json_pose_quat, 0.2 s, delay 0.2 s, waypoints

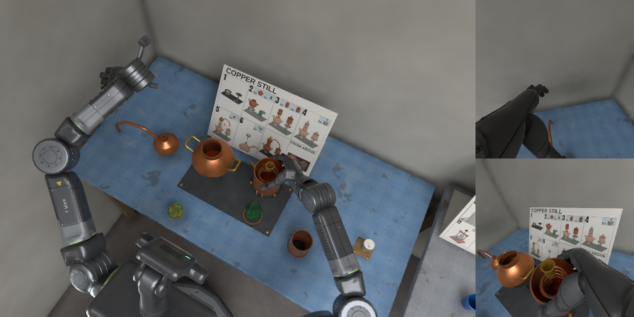R 600 -62 211, -23 66 -71, 96 25 -8, 86, tips 15 -4 125, 20 95 125, 4 98 125, -12 95 122, -27 88 109. L 628 451 305, 38 5 -92, 23 -97 4, 96, tips 15 36 107, 21 -130 107, 4 -130 108, -13 -131 104, -30 -124 85. Base. Camera 146 -206 1294, 38 21 -90, 49 -87 0
{"right": {"position": [0.600, -0.062, 0.211], "rotation": [0.324, -0.578, -0.721, -0.201], "gripper": 0.086, "thumb": [0.015, -0.004, 0.125], "index": [0.020, 0.095, 0.125], "middle": [0.004, 0.098, 0.125], "ring": [-0.012, 0.095, 0.122], "little": [-0.027, 0.088, 0.109]}, "left": {"position": [0.628, 0.451, 0.305], "rotation": [0.003, -0.973, -0.120, -0.196], "gripper": 0.096, "thumb": [0.015, 0.036, 0.107], "index": [0.021, -0.130, 0.107], "middle": [0.004, -0.130, 0.108], "ring": [-0.013, -0.131, 0.104], "little": [-0.030, -0.124, 0.085]}, "base": [0.000, 0.000, 0.000]}

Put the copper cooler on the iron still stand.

{"right": {"position": [0.600, -0.063, 0.208], "rotation": [0.324, -0.578, -0.722, -0.201], "gripper": 0.072, "thumb": [0.016, 0.028, 0.126], "index": [0.020, 0.074, 0.125], "middle": [0.004, 0.083, 0.125], "ring": [-0.012, 0.090, 0.122]}, "left": {"position": [0.628, 0.452, 0.305], "rotation": [0.002, -0.973, -0.118, -0.198], "thumb": [0.015, 0.034, 0.109], "index": [0.021, -0.127, 0.109], "middle": [0.004, -0.128, 0.111], "ring": [-0.013, -0.128, 0.106], "little": [-0.029, -0.122, 0.087]}, "base": [0.000, -0.001, 0.000]}
